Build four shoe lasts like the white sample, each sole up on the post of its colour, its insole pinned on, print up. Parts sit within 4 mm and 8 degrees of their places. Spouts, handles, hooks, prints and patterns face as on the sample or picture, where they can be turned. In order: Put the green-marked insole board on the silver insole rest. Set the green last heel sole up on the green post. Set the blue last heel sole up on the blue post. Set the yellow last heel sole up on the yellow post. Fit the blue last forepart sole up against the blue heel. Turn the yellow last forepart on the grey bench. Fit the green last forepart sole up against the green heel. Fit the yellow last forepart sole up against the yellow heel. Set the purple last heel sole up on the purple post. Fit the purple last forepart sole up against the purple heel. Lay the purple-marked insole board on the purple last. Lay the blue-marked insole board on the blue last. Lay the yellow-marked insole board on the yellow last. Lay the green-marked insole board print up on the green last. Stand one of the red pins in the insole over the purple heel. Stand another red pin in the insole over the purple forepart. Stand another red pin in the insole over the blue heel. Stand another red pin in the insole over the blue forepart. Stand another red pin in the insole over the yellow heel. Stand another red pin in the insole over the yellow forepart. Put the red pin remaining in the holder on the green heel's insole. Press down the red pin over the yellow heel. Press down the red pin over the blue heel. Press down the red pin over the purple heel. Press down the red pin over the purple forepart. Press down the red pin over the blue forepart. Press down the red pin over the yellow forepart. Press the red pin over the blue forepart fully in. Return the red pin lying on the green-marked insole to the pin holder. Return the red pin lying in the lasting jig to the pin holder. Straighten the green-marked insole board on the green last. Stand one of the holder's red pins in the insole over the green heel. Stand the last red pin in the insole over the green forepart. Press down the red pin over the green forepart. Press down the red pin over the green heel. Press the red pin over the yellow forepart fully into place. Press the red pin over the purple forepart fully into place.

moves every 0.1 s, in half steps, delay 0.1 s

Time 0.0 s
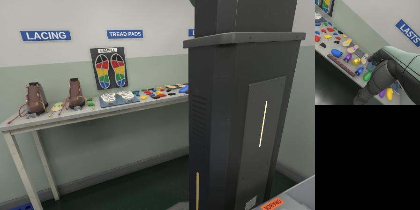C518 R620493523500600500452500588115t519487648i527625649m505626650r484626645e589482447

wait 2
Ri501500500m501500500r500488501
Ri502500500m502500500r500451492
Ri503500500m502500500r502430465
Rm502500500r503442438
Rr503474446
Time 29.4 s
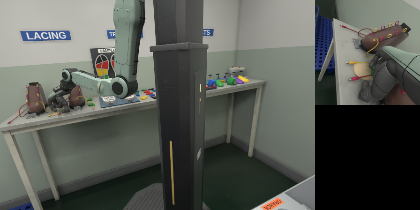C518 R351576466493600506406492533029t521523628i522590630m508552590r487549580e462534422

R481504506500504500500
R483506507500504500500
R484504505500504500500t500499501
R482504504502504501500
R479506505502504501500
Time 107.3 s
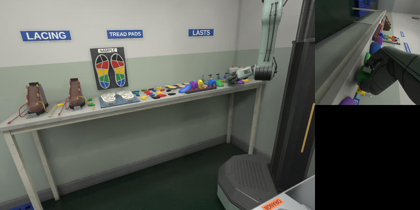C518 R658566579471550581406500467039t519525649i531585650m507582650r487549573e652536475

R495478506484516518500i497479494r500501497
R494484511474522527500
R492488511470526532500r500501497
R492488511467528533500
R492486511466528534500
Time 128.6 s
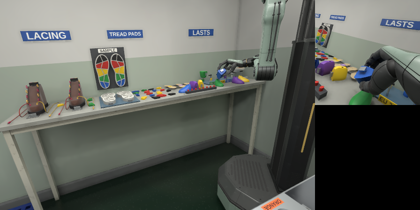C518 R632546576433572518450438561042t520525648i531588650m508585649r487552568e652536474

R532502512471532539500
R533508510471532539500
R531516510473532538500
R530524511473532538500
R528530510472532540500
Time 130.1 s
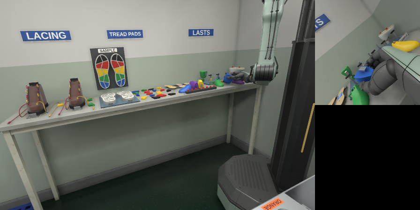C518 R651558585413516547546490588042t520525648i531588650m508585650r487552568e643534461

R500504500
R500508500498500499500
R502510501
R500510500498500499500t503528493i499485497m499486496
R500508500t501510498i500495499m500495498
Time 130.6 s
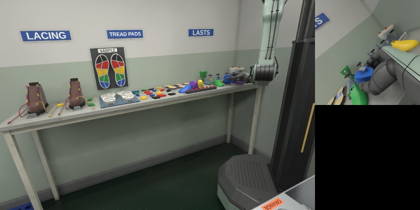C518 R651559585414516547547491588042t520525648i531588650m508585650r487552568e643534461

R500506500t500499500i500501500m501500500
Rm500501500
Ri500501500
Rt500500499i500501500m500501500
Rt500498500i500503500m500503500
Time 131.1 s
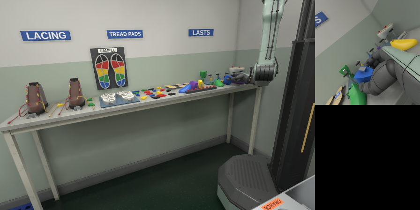C518 R651561585414517547547491588046t520523649i531590650m508587650r487552568e644534461

Rt500493500i500507500m500507500r500499503
Rt500492500i500509500m500509499r500499506
Rt500495500i500505500m500506500r500499506
Ri500501500r500499506
Ri500498500r500498505
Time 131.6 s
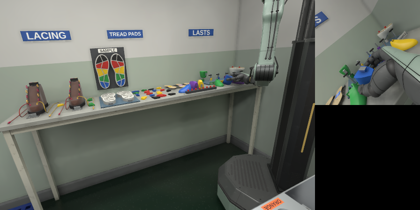C518 R651561585414517547547491588062t520516648i531598650m508596650r487551573e644534461

R501494498497502494500r500498505
R502486496493502487500
R502476496489502478500t500501500
R504470497484504467500
R501476498481504463500
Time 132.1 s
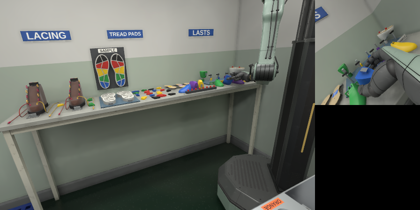C518 R652558584416528547547491588062t520515648i531597650m508596650r487548580e642533459

R496486500481504463500
R494492503481504463500
R494496503481504463500
R494498503483504464500
R491500504483504464500
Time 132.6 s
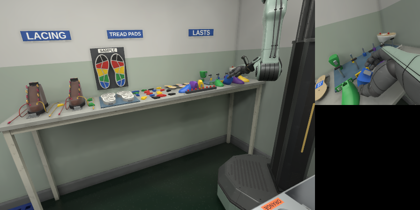C518 R652556584434563542547491588061t520516648i531597650m508596650r487548580e644532454

R491500504483502464500
R491500504482502466500
R491502504481504463500
R491502504480504460500
R490502506478504459500
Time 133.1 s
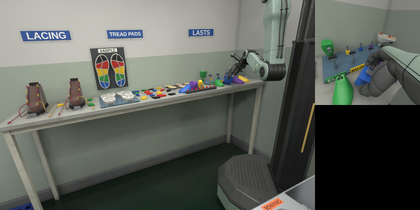C518 R650557585458585532547490588061t520516648i531597650m508596650r487548580e651534456

R489502508478504457500
R489504508475504453500
R486506509474506450500
R486506509474506450500
R487508507477504454500
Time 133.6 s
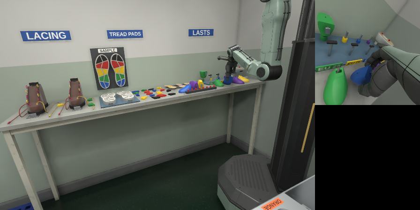C518 R649559586503599510547489588061t520516648i531597650m508596650r487548580e655536473

R488508505479502462500
R491506504484502474500
R496502503490502484500
hold
R500500500
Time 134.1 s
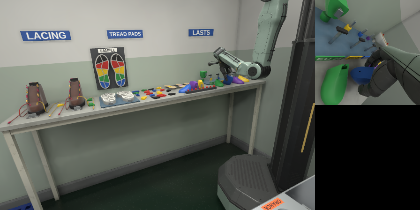C518 R648560586532594494547489588061t520516648i531597650m508596650r487548580e650535486

hold
hold
R500500500500496500500t500502500i500498500m500497500
R500500500501494503500t500505500i500495500m500495500
Ri500495500m500495500
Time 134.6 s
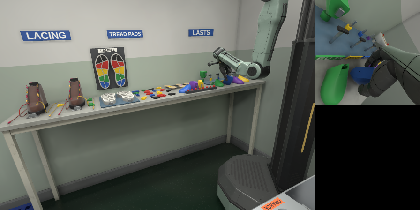C518 R648560586534594494546489588061t520516648i531596650m508596650r487548580e650535486

R500500500t500504500i500495500m500494500
R499500502t500504500i500495500m500494500
Ri500495500m500494500
Rt500499500i499500500m500494500
Rt500499500i500499500m500499500
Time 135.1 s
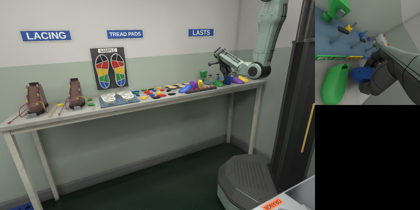C518 R648560587533594495544490589047t520521649i531589650m508587650r487548580e651535486

Rt501514498i499493499m500494498r500500498
Rt502530493i499486497m499489495r500500496
Rt503539489i498482496m499483494
Rr500500496
R500496500t503538489i498480495m500482494r500500497
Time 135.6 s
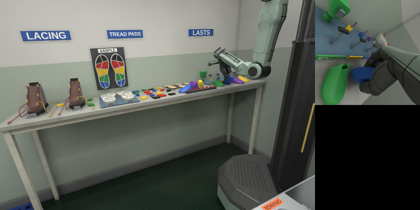C518 R648560587533594495544490589043t520524648i530587650m508584650r487548576e651535486

R500486500r500500497
R502474501r500501497
R503464508504502502500
R503456520510506507500r500501497
R505448534517510516500
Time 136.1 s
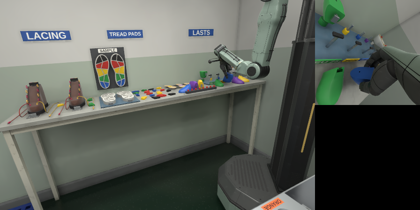C518 R648554588531595496546488588043t519524648i531587650m509584650r487549571e650535487

R508444549523514521500r500501497
R512436563530520525500
R514430573536524530500
R514436577538524531500r499502499
R514452577538522531500
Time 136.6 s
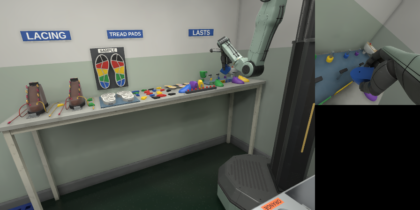C518 R650537605509598519564479574043t519524648i531587650m509584650r487550568e648534497

R512478576540522532500
R512500576540524532500
R512514576540524532500
R509520577540524532500
R509522573538522531500
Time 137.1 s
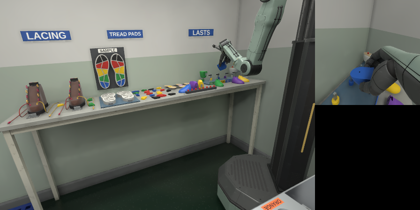C518 R653534629489584553585480549043t519524648i531587650m509584650r486552567e649532504

R509520565534520529500
R506520553528516524500
R503520538521512516500
R501522519511508508500t505538488
R499524506
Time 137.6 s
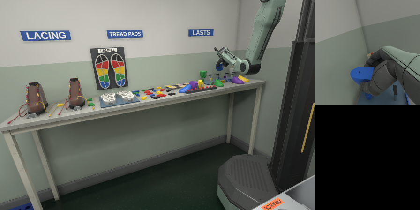C518 R654539645483564575594489531043t519524648i531587650m509584650r486552567e649531507

R498516499
hold
hold
hold
R502504501503500504500
R503508499503498506500
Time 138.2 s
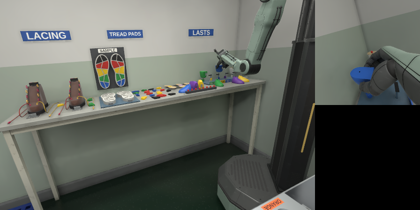C518 R654541645483564575595489531043t519524648i531587650m509584650r486552567e649531507

R501510498502498505500
R501510498
R501512498
R500512500
R500516500
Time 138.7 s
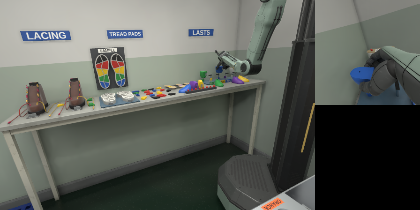C518 R654544645480562576595492531043t519524648i531587650m509584650r486552567e650532506

R498522499
R499524497
R500520500
R500516500
R501512498
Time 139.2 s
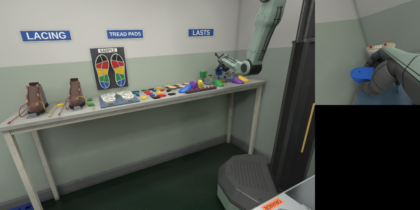C518 R654550645480562576595492531043t519524648i531587650m509584650r486552567e650532505

hold
R500502500
hold
hold
R500500500t502520496i499490498m499491497
R500498500t499500500i500499500m500499500
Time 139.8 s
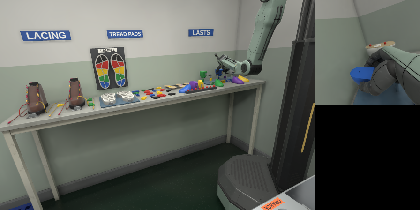C518 R654552645480562576595492531043t520524648i531587650m509584650r486552567e650532505

Rt500499500i500501500m500501500
hold
Rt500501500i500501500m500501500
Rt501500500i500501500m500501500
Rt500496500i500505500m500505500r500500501
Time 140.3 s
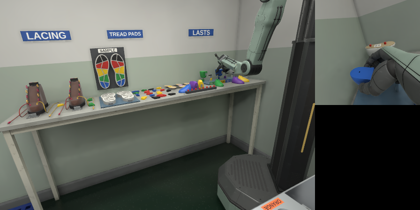C518 R654552645480562576595492531048t519521649i531589650m509586650r486552567e650532505

Rt500493500i500508500m500510500r500498505
Rt500495500r501497508
Rt500498500i500503500m500504500r501497508
R500494500t500501500i500499500r500499506
R499484497i500499500r500499504
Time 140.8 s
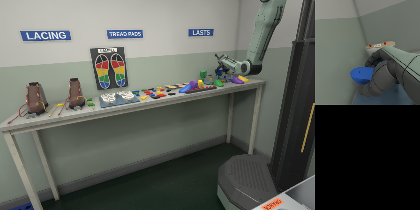C518 R654551645480562576595492531062t520515649i531597650m509596650r487549575e650532505

R498470495r500500503
R496456491
R496454482r500500501
R499466463
R500478439
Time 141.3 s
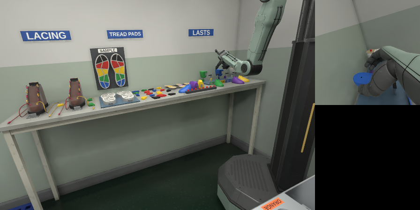C518 R654542641480562576595492531060t520516649i531596650m509596650r487548580e650532504

R501490412
R502496402
R501500408
R500500428
R500502453
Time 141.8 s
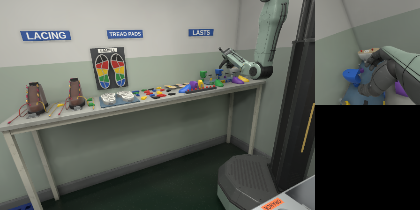C518 R654539618480562576595492531060t520516649i531596650m509596650r487548580e653536484

R500502475
R500502491
hold
hold
R500500500
R500492500e500492500
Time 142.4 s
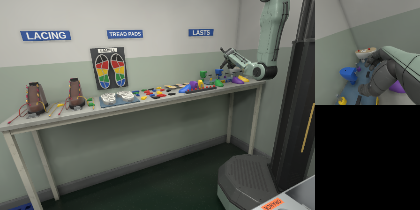C518 R654540613480562576595492531060t520516649i531596650m509596650r487548580e654536477

R500478500e500478500
R500462500e500464500
R500452500e499458502
R500448500e499458502
R500452500e499460502
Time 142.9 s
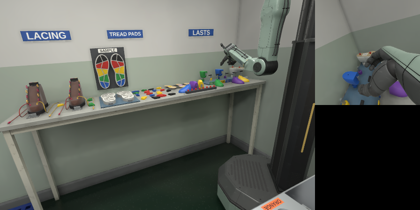C518 R654530613480562576595492531060t520516649i531596650m509596650r487548580e654529478

R500462500e500460500
R500464500e501460498
R500462500e501460498
R500464500e501460498
R500478500e500464496
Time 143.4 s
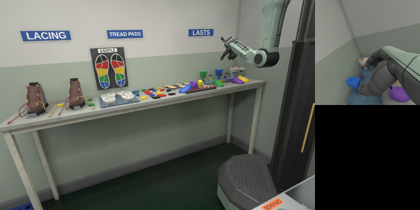C518 R654520613480562576595492531060t520516649i531596650m509596650r487548580e654518478

hold
hold
hold
hold
hold
R490502493499500502500t500501500i500499500m500499500
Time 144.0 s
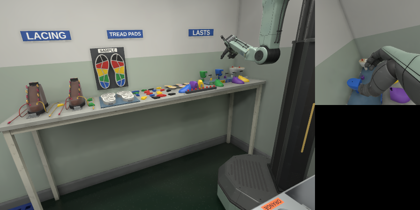C518 R654517613480562576595492531060t520516649i531596650m509596650r487548580e654513477

R479510484497502501500
R462520473496506503500
R443530461494510503500
R427538450493512505500
R416544445492514507500
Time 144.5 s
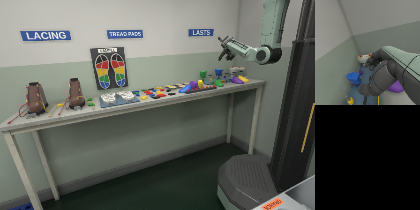C518 R646522607482564575596495527059t520517649i531595650m509595650r487548580e655513476

R412548440490514506500
R410548439490514506500
R410548439489514508500
R409548441489514508500
R412548440487514507500
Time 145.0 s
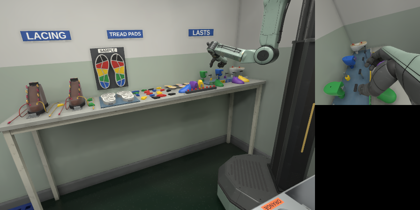C518 R622534591489568572599502513059t520517649i531595650m509595650r487548580e653513478

R410548439487514507500
R409548441489514508500
R412548443489514508500
R423546449488512505500
R437540456491510504500
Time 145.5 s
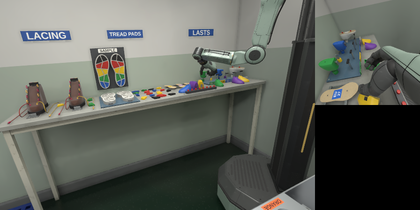C518 R598548575495573568600508498059t520517649i531595650m509595650r487548580e641512486

R457530471493506505500
R474520484494502503500
R488510494
R497504496497500501500
R500500500
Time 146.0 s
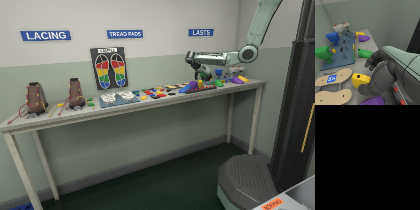C518 R588555567497576565599510492059t520517649i531595650m509595650r487548580e634511488

hold
hold
hold
R500514504
R499528511
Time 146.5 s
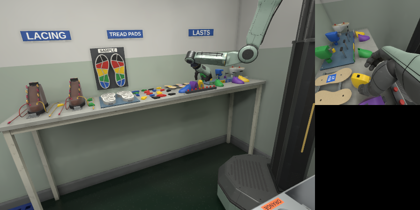C518 R588555567497577564599511492059t520517649i531595650m509595650r487548580e634511489

R499536515
R499540515
R500538513
R501532512t500502500i500498500m500498500
R501522507t500505500i500495500m500494500
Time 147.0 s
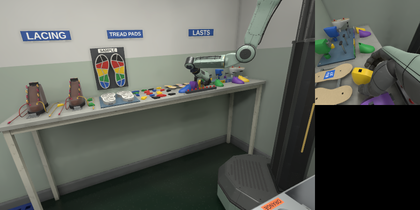C518 R588566571497577564599510492058t520517649i531595650m509595650r487548580e632510490

R500512504i500495500
R499504502t500504500i500495500m500494500
Rt500504500i500495500m500494500
Rt500504500i500495500m500498500
Rt500499500i500495500m500500499
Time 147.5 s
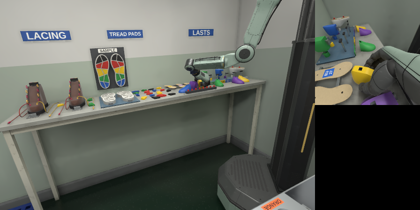C518 R588568572497577564599511492046t520522649i531587650m509587651r487548580e631510491

Ri500495500
Ri500495500
Rt501516498i499495499m499493499r500500499
Rt502531493i498489497m499487496r500500496
Rt504541488i498484495m499482494
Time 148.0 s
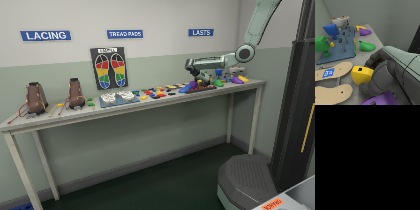C518 R588568572497577564599511492043t520523649i531583650m508586650r487548579e631510491

Rt503538488i498482495r500500496
R500500500t503539488i498481494m499480493r500500497
R500492500r500500497
R500484500r500501497
R500476500
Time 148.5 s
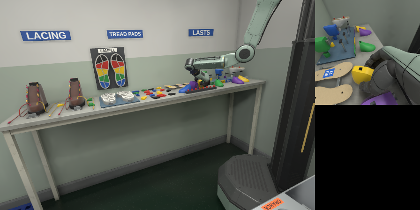C518 R588567572497577564599511492041t520524649i530582650m508586649r487549573e631510491

R500472500r500501497
R500472500
R500478500r500501497
hold
hold
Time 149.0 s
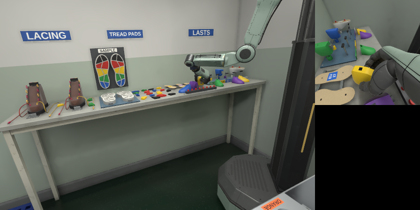C518 R588561572497577564599511492041t520524649i530582650m507586649r487550569e632510491

Rr500501499
R500498500
hold
R506496501497496496500
R513492505493494492500
R522486509484488483500
R532480512476482476500
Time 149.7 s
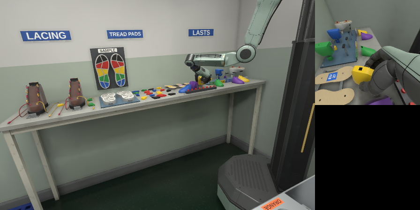C518 R589560572498578562600508494041t520524649i530582650m507586649r486551568e632510491

R541476517473476470500
R546474520469472464500
R547472518468470463500
R546472520468470463500
R546474520469472461500
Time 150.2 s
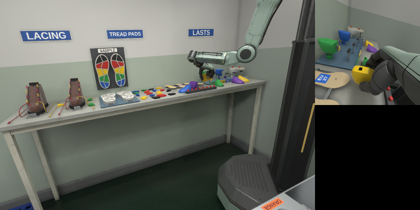C518 R601554576511592539596480520041t520524649i530582650m507586649r486551568e635510492

R544474519469474461500
R544476519467476460500
R544476519465476459500
R543480518465476459500
R544484519464476461500
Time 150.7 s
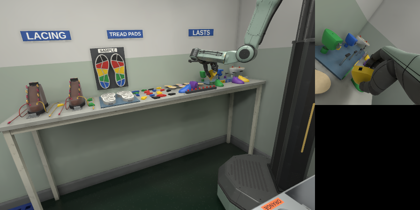C518 R613548580535592516578461549041t520524649i530582650m507586649r486551568e635510495

R545492517466476462500
R546498515466474462500
R546502515466472462500
R546508515466472462500
R546516515466474462500
